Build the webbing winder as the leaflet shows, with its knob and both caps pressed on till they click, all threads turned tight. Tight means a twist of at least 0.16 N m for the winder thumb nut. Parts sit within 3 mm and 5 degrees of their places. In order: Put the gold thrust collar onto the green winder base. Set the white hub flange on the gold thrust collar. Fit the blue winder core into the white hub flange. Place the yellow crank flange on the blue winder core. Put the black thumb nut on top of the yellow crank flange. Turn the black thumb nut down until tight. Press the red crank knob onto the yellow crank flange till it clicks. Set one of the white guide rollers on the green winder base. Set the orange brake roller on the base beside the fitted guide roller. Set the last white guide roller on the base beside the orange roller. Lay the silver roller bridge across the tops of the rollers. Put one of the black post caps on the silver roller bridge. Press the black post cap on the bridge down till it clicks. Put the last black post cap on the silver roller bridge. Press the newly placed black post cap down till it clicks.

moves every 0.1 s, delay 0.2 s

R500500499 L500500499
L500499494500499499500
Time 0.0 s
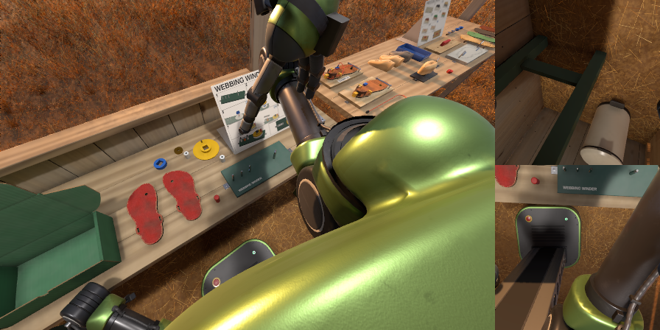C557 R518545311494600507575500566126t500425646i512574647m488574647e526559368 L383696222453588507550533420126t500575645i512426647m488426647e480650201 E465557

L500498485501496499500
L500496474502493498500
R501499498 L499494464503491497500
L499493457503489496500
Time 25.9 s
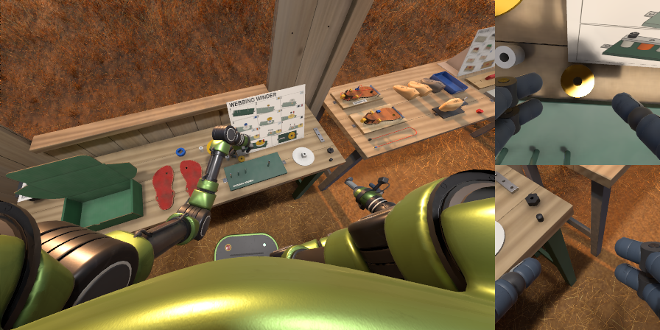C562 R620658316535564568589500454059t500461646i512538646m488538646e538650244 L495688371495599515595500531056t500537646i512464647m488464647e459647275 E496562

L500521500494500498500t500495500i500505500m500505500
L500523499495500498500t500495500i500505500m500505500
L500522499495499499500t500495500i500505500m500505500
L500518499496500499500t500495500i500505500m500506500
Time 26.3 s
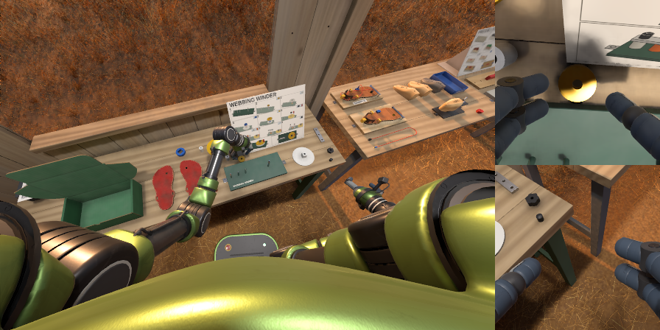C562 R620658316535564568589500454059t500461646i512538646m488538646e538650244 L495694371497600508595500531044t500531646i512470647m488470647e459646277 E496562

L500513499t500495500i500505500m500506500
Lt500495500i500505500m500506500
Lt500495500i500505500m500506500
L499500499t500495500i500505500m500506500
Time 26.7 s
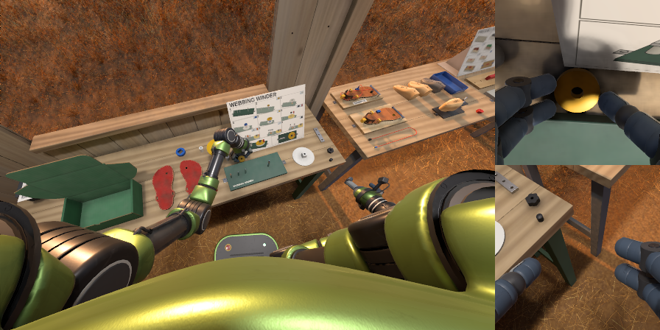C562 R620658316535564568589500454059t500461646i512538646m488538646e538650244 L496701370498600504595501532032t500525646i512476647m488476647e459645279 E496562

Lt500495500i500505500m500506500
Lt500495500i500505500m500506500
Lt500495500i500505500m500506500
Lt500499500i500502500m500501499
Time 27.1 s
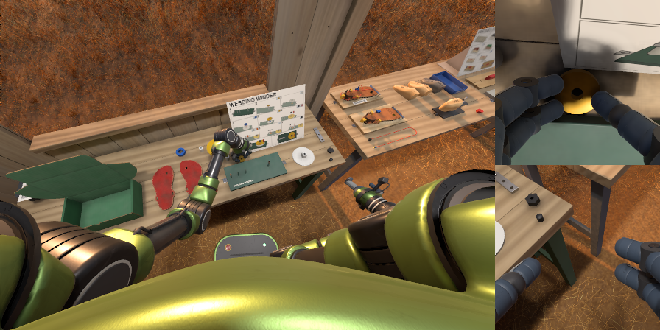C562 R620658316535564568589500454059t500461646i512538646m488538646e538650244 L496701370498600504595500532021t500519646i512481647m488482647e459645279 E496562

Lt500492497i500505498m500507497
Lt500485494i500511496m500512495
Lt500480490i500515493m500517493
L500500499t500480491
L500499499
L500497499
L500496499
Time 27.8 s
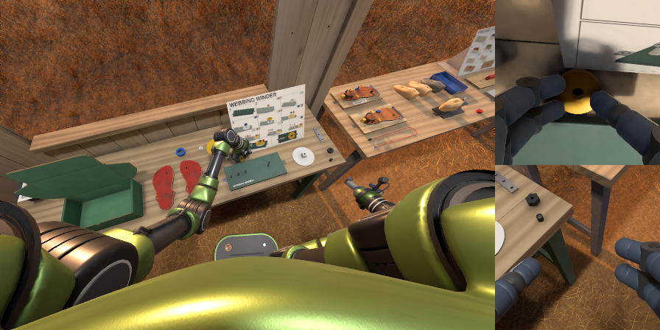C562 R620658316535564568589500454059t500461646i512538646m488538646e538650244 L496701370498600504595500532020t500519645i512482647m488482647e459645279 E496562

hold
hold
hold
hold
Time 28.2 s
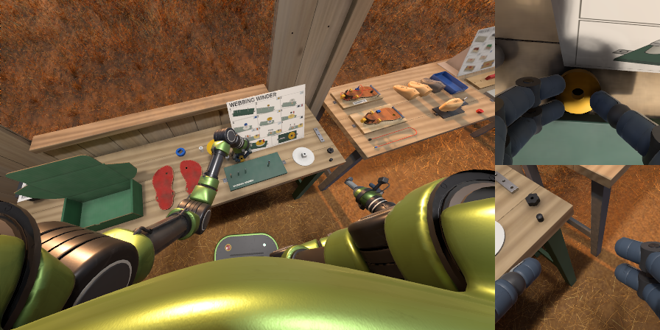C562 R620658316535564568589500454059t500461646i512538646m488538646e538650244 L496700370498600504595500532020t500519645i512482647m488482647e459645279 E496562

hold
L500489499
L502479499
L510468496
L521463492
L535462487499501501500
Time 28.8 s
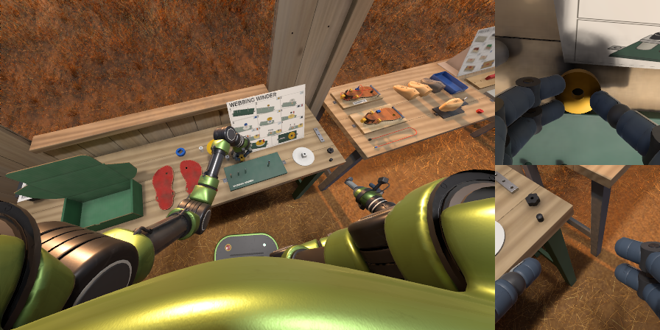C562 R620658316535564568589500454059t500461646i512538646m488538646e538650244 L496696370498600504595500532020t500519645i512482647m488482647e459645279 E496562

L546464483
L554468480498501501500
L557473479499502501500
L555481480499502501500
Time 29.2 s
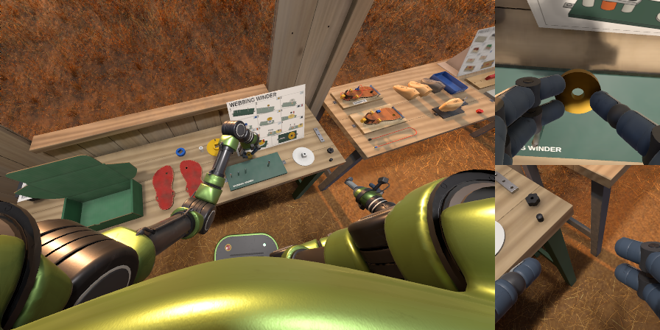C562 R620658316535564568589500454059t500461646i512538646m488538646e538650244 L508684366497600503595501531020t500519645i512482647m488482647e463645279 E496562

L551490481499502501500
L540501485
L528508489
L514509494
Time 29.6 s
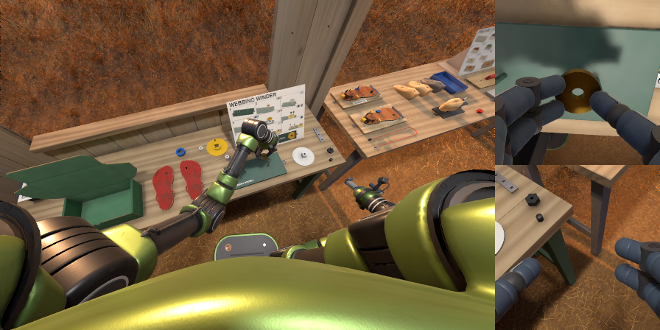C562 R620658316535564568589500454059t500461646i512538646m488538646e538650244 L527678360496600502596503529020t500519645i512482647m488482647e470642281 E496562

L506505497500500500500
hold
hold
hold
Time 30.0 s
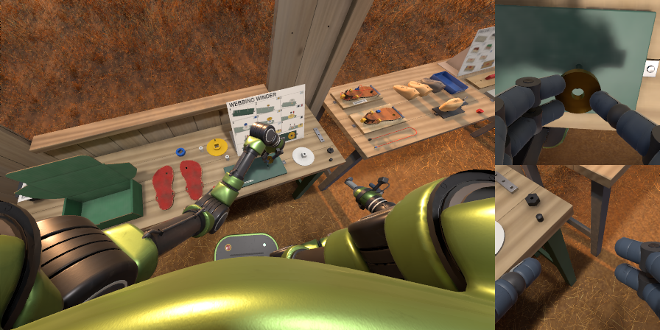C562 R620658316535564568589500454059t500461646i512538646m488538646e538650244 L533681358495600501596504529020t500519645i512482647m488482647e473642280 E496562

L498500499500500497500
L497501500499500494500
L496502500499500493500
L497504500499500494500
L498506499
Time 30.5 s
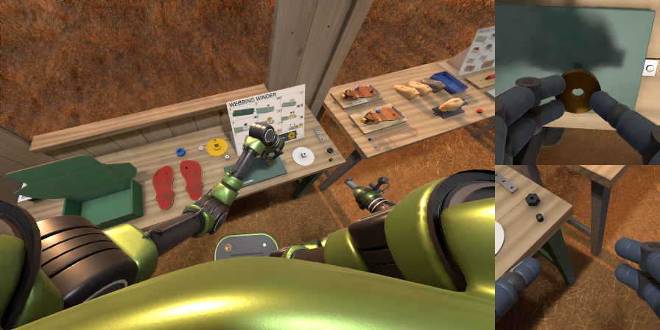C562 R620658316535564568589500454059t500461646i512538646m488538646e538650244 L533681358498600501596502529020t500519645i512482647m488482647e473642280 E496562

L498509498
L499512499
L499516499
L499520499
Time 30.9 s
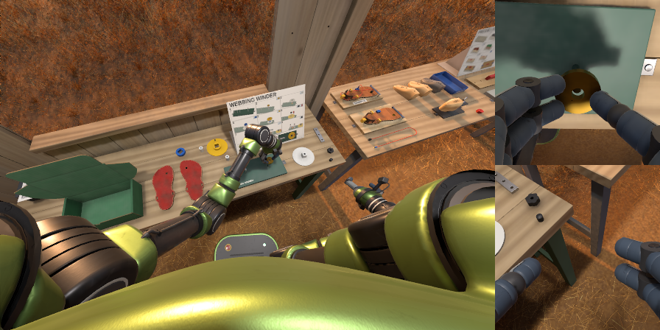C562 R620658316535564568589500454059t500461646i512538646m488538646e538650244 L532683358503600500596497529020t500519645i512482647m488482647e471643279 E496562

L499523499
L499523499
L499521499
L499517499
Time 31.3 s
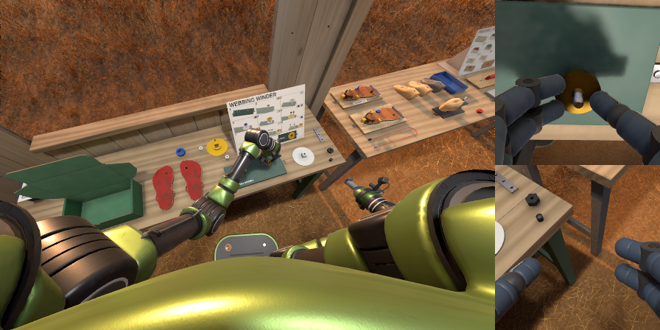C562 R620658316535564568589500454059t500461646i512538646m488538646e538650244 L532690358503600500596497529020t500519645i512482647m488482647e471643279 E496562

L499513499
hold
hold
hold
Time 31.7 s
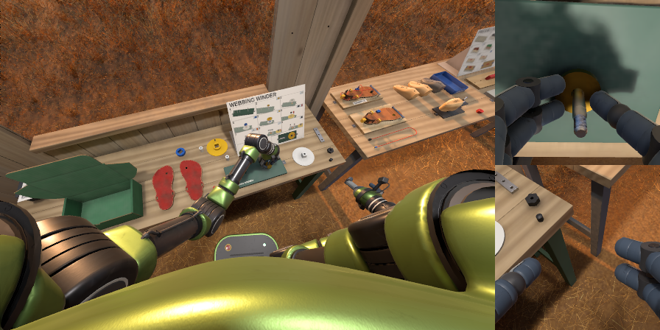C562 R620658316535564568589500454059t500461646i512538646m488538646e538650244 L532697358503600500596497529020t500519645i512482647m488482647e470643278 E496562

R493502510499497500500t500501499 L500501499i500515494
R487505522498493501500t500505499i500497500m500497500 Lt500486494i500510496m500511495
R479509536496488502500t500501500i500500501m500500501 Lt500498498i500500499m500500498
R475511544495486502500t500505500i500496500m500496500 Lt500507500i500494500m500493499
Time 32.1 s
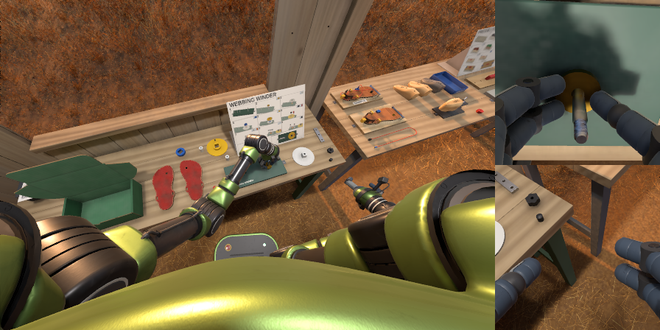C562 R619659317535565568589500454059t500462646i512538646m488538646e538650244 L532697358503600500596497529020t500519645i512482647m488482647e470644278 E496562

R471513549495484502500t500498500i500499500m500499500 L499499499t500508500i500492500m500492500
R470514552495483502500i500499500m500499500 L499496499t500509501m500492501
R469516553494482502500i500501500m500501500 L499487499t500504501m500496501
R469517554494482502500 L499478499t500501500i500499500
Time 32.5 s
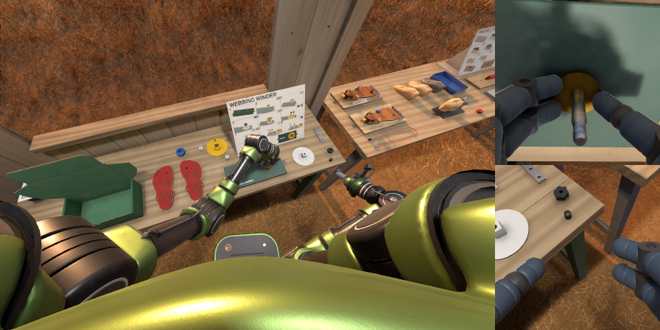C562 R611662331523569569595500468053t500465645i512535647m488535647e546652242 L532698358503600500596497529028t500523645i512478646m488478646e470643278 E496562

R468518553494482501500 L499468499
R469519553494483501500 L498462499
R469522552494483500500 L495460499
R470524551494484500500 L488462499
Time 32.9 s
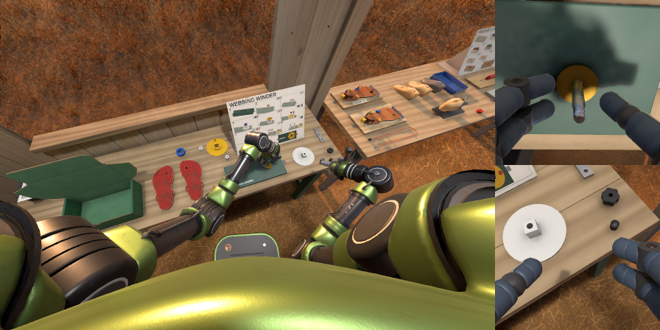C562 R600669349508574567599500489057t500462645i512536647m488536647e558653249 L532692358503600500596497529036t500527645i512474646m488474647e470643278 E496562

R473526546495485500500 L473468498500499501500
R476527540496487500500 L458473497501498501500
R482527529497490500500 L445478495502497501500
R488525518498493500500 L438481494503496501500
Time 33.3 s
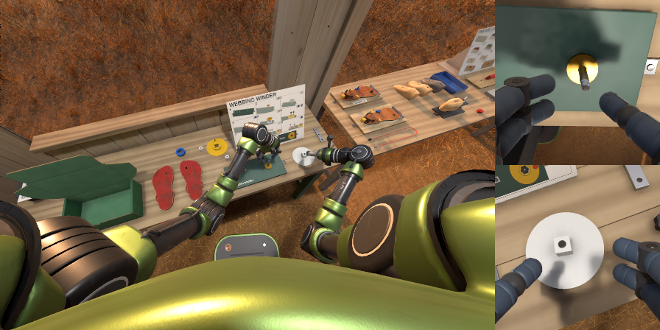C562 R589677367495579561600500508057t500462645i512536647m488536647e566652262 L528679358503600501596497529035t500527645i512474646m488474647e469643279 E496562

R494516508 L435483492504496502500
L434485491504496502500
R499501500 L434487489504496503500
L433488488505496503500
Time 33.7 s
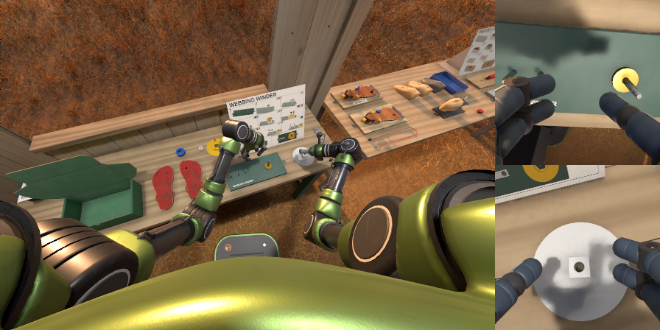C562 R584686375489581558598500518057t500462645i512536647m488536647e569651269 L509672356502600504594497533035t500527645i512474646m488474647e462647273 E496562

L434489486505496503500
L434490484506496503500
L435490482507496504500
L435491480507495504500
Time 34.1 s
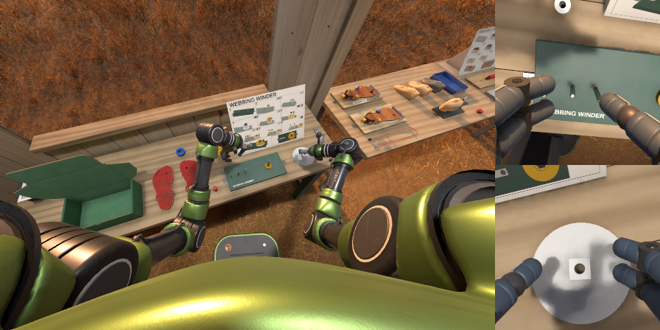C562 R584687375489581558598500518057t500462645i512536647m488536647e569651269 L486667352499600510593497537035t500527645i512474646m488474647e454650264 E496562

L435491478508495505500
L436492477508495505500
L437492475509496505500
L437493474509496506500
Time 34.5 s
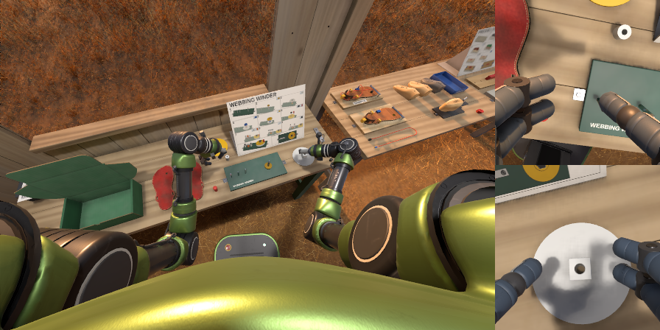C562 R584687375489581558598500518057t500462645i512536647m488536647e569651269 L464664346494598518591497542035t500527645i512474646m488474647e450652253 E496562

L438494472509496506500
L439494471510495506500
L440494469510495507500
L440494467511495507500
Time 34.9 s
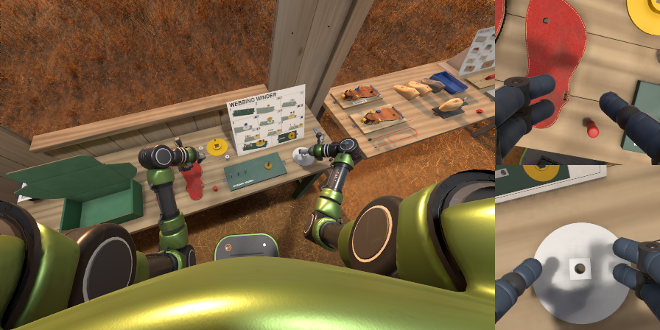C562 R584687376489581558598500518057t500462645i512536647m488536647e569651270 L442662338488595528589498546035t500527645i512474646m488474647e450653241 E496562

L441495466511496508500
L442496464512496508500
L443496463512495509500
L444497461512495509500
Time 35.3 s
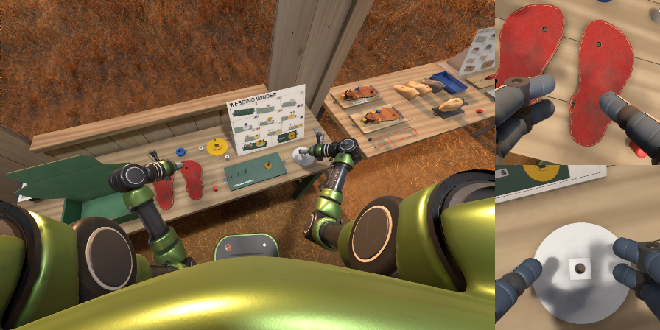C562 R584687376489581558598500518057t500462645i512536647m488536647e569651270 L421660327479589539586498550035t500527645i512474646m488474647e456652232 E496562

L444497460513495509500
L446498459513496509500
L449499460513496509500
L454501463511496509500
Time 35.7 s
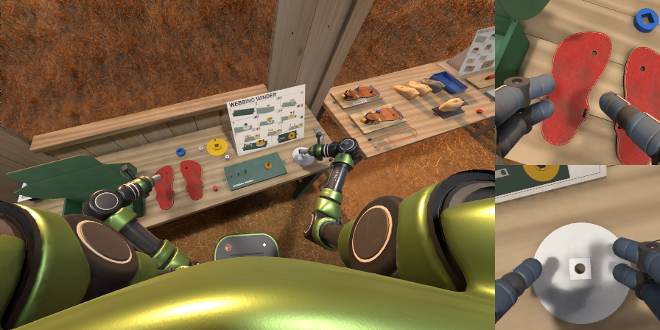C562 R584687376489581558598500518057t500462645i512536647m488536647e569651270 L402658314468580551584499554035t500527645i512474646m488474647e467651230 E496562

L462502468509496508500
L470503474507497507500
L482502484505498504500
L491502492
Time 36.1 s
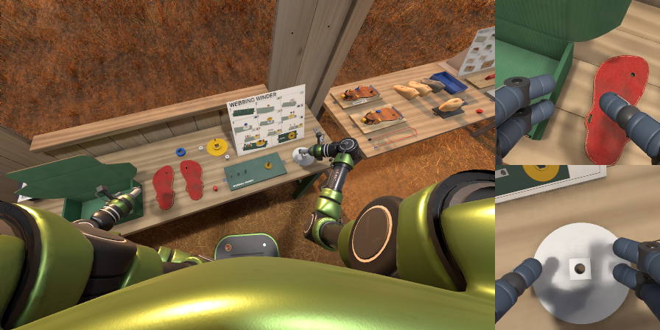C562 R584687376489581558598500518057t500462645i512536647m488536647e569651270 L385658301458568560582499558035t500527645i512474646m488474647e472650237 E496562

hold
hold
hold
hold
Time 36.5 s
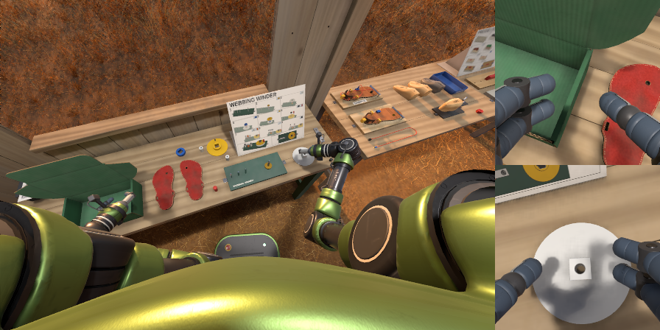C562 R584687376489581558598500518057t500462645i512536647m488536647e569651270 L381658297455564562581500559035t500527645i512474646m488474647e472650239 E496562

hold
hold
R500498498
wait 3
R499505499t500504500i500496500m500496500
R499511500t500505500i500495500m500495500
R499519499500501500500i500495500m500495500
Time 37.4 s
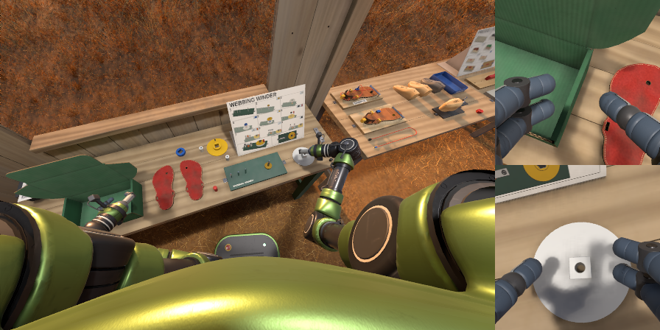C562 R584687375489581558598500518057t500462645i512536647m488536647e569651270 L381658297455564562581500559035t500527645i512474646m488474647e472650239 E496562

R499522499t500505500i500495500m500495500
R499523499t500504500i500495500m500495500
R499522500t500504500i500495500m500495500
R500518500t500504500i500495500m500495500
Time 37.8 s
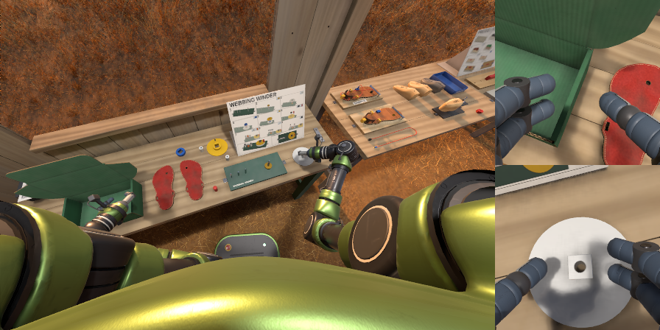C562 R584692376490581558598500517047t500467645i512531647m488531647e569651269 L381658297455564562581500559035t500527645i512474646m488474647e472650239 E496562

R500513499t500504500i500495500m500495500
R500507499t500504500i500495500m500495500
Rt500504500i500495500m500495500
Rt500504500i500495500m500495500
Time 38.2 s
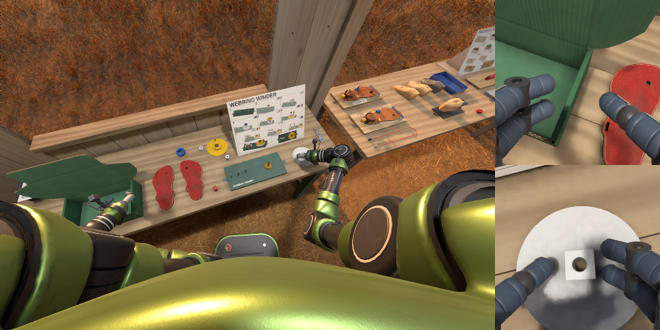C562 R584699376490581558599500517037t500472645i512526647m488526647e569651269 L381658297455564562581500559035t500527645i512474646m488474647e472650239 E496562

Rt500504500i500495500m500495500
Rt500504500i500495500m500495500
Rt500504500i500495500m500495500
Rt500504500i500495500m500495500
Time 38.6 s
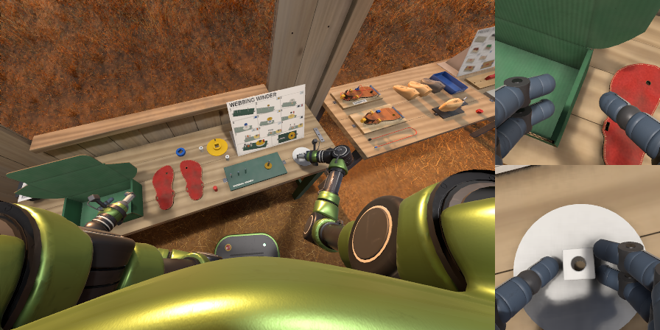C562 R584700376490581558599500517027t500477645i512520647m488521647e569651269 L381658297455564562581500559035t500527645i512474646m488474647e472650239 E496562

R500499499t500499500i500498500m500495500
R500491499t500501500m500499500
R499482499t500508497i500493497m500494497
R493472498t500517493i500487495m500489495
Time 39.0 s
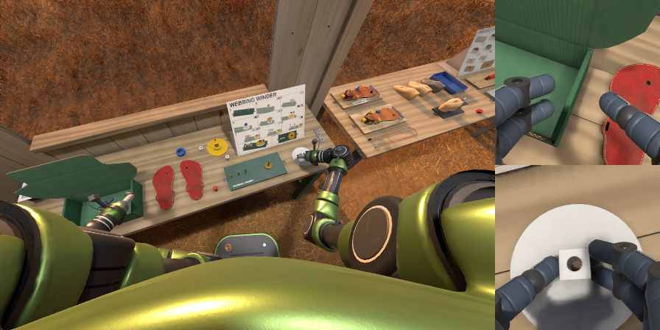C562 R584700376490581558599500517021t500478646i512517647m488517647e569651269 L381658297455564562581500559035t500527645i512474646m488474647e472650239 E496562

R485467495501499500500
R473466490501498500500t500516494i500488496m500488496
R463467486500497500500t500517494i500487495m500485495
R454470483500496500500t500518493i500485494m500483494
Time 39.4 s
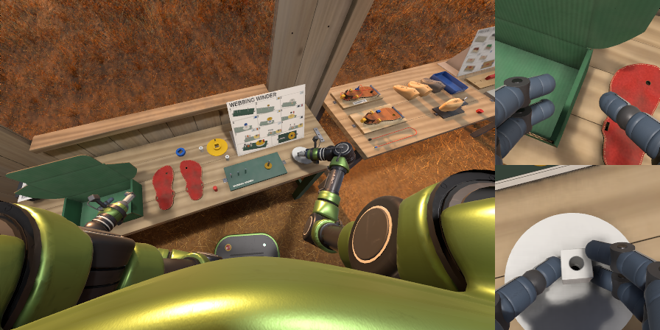C562 R582692375490581558598500517017t500481644i512515646m488516646e568651268 L381658297455564562581500559035t500527645i512474646m488474647e472650239 E496562

R449473482500495500500m500482492
R446476481500495500500
R444480481500494501500
R444484480500494501500
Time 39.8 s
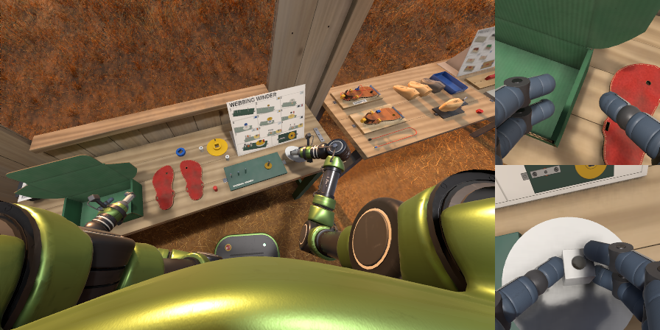C562 R568682370488581557598499521016t500482644i512514646m488517647e564652262 L381658297455564562581500559035t500527645i512474646m488474647e472650239 E496562

R444488480500494501500
R448494481500495500500
R453500483500496500500
R464507487500497501500
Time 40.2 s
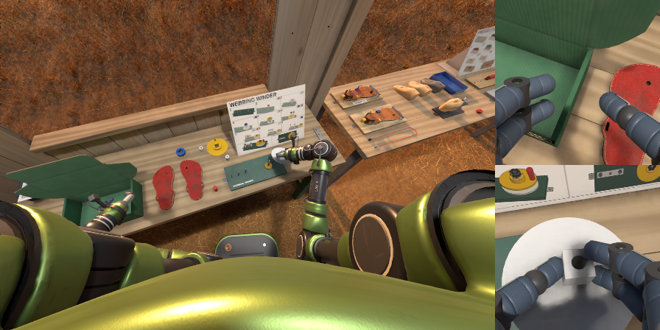C562 R548676363484581556596500528015t500482644i512514646m488516647e561653254 L381658297455564562581500559035t500527645i512474646m488474647e472650239 E496562

R476513491500498501500
R488511495
R495506497
hold
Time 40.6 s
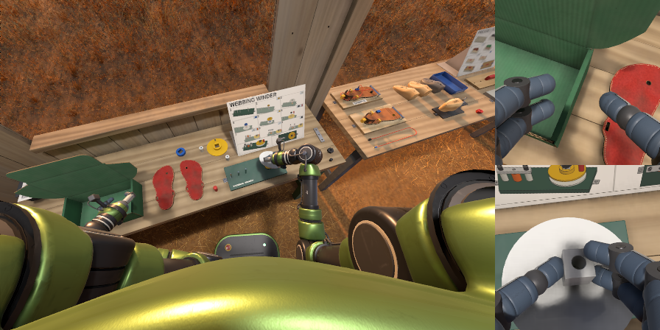C562 R535677359482581556595500531015t500482644i512514646m488516647e560653249 L381658298455564562581500559035t500527645i512474646m488474647e472650239 E496562

hold
hold
R500500498504500499500
R500500498507500497500
R499500497510501496500
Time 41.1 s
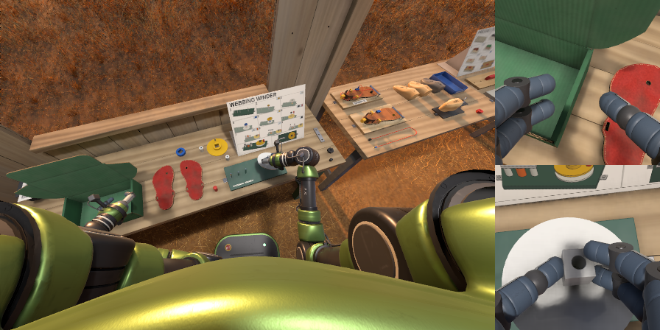C562 R533679358481581555595500532015t500482644i512514646m488516647e560653248 L381658297455564562581500559035t500527645i512474646m488474647e472650239 E496562

R499499498511501495500
R499499497511501495500
R500499498510500496500
R500499498510500496500i500487495m500481492
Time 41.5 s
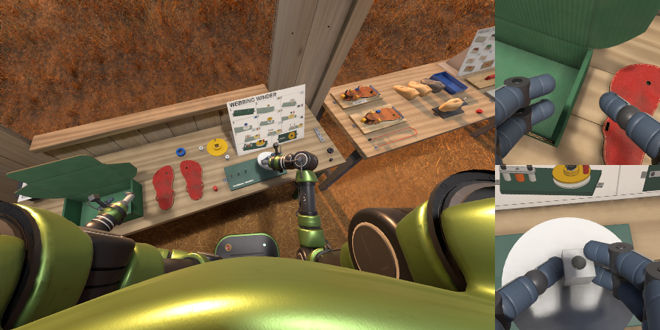C562 R533679358485576563595493531015t500482644i512514646m488516647e560653243 L381658297455564562581500559035t500527645i512474646m488474647e472650239 E496562

R499500498510500496500
R499500498510500495500
R500500497509500495500
R500500498507500497500
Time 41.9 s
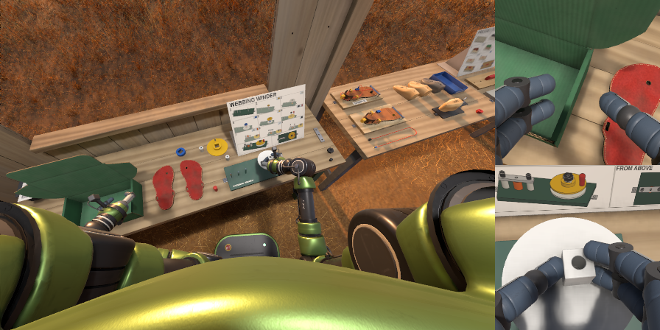C562 R533679358489568572594485529015t500482644i512514646m488516647e561652238 L381658297455564562581500559035t500527645i512474646m488474647e472650239 E496562

hold
R500499499
hold
hold
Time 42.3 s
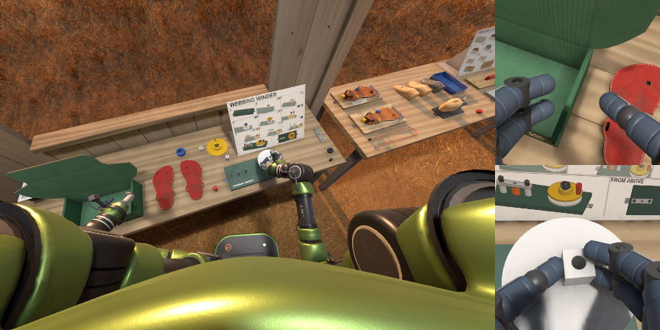C562 R533679358491562578594478527015t500482644i512514646m488516647e562651234 L381658298455564562581500559035t500527645i512474646m488474647e472650239 E496562

R500502499499501500500
R500505500499502499500t500516494m500480491
R500507500
R500508500
R501511499500501500500
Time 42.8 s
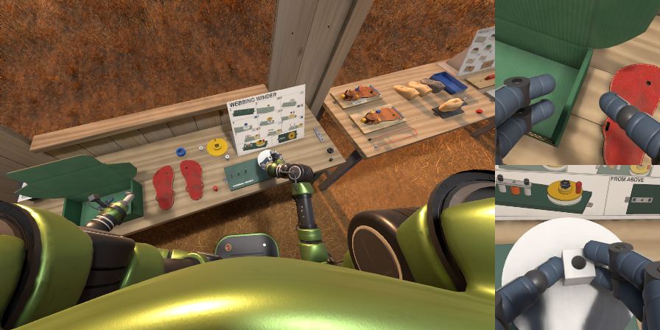C562 R533680357492563578594478527015t500482644i512513646m488516647e562651233 L381658298455564562581500559035t500527645i512474646m488474647e472650239 E496562

R500514499
R500518499
R500521499
R500521499
